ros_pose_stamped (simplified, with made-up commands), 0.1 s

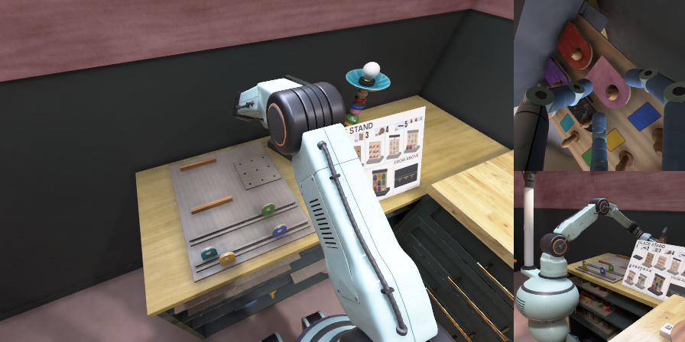R 686 -204 164, 30 -74 -60, 33 -51 79, 47, tips 0 -17 147, 34 19 147, -34 19 147. Base. Camera 45 180 697, 61 -25 -75, -38 -92 0
pose: {position: {x: 0.6855, y: -0.2042, z: 0.1636}, orientation: {x: 0.867, y: 0.220, z: 0.062, w: 0.442}}
gripper: {position: 0.0474}
thumb: {thumb_x: 0.0000, thumb_y: -0.0171, thumb_z: 0.1467}
index: {index_x: 0.0340, index_y: 0.0192, index_z: 0.1470}
middle: {middle_x: -0.0339, middle_y: 0.0191, middle_z: 0.1470}
base: {forward: 0.0000, left: 0.0000, turn_left: 0.000}

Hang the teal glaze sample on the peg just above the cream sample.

pose: {position: {x: 0.6756, y: -0.1828, z: 0.1683}, orientation: {x: 0.869, y: 0.220, z: 0.061, w: 0.439}}
gripper: {position: 0.0477}
index: {index_x: 0.0341, index_y: 0.0186, index_z: 0.1478}
middle: {middle_x: -0.0342, middle_y: 0.0184, middle_z: 0.1477}
base: {forward: 0.0000, left: -0.0002, turn_left: 0.000}
